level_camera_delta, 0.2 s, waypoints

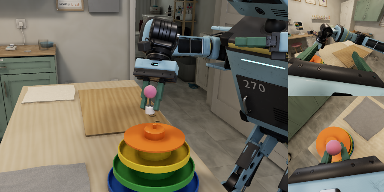R 21 278 713, -16 84 -51, -95 1 32, 25. L 270 124 804, -93 7 37, 37 19 91, 110. Base. Camera 493, 1 33 94, 100 -2 0

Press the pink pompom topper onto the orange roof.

R512497474499500500487 L500500500 B500500500
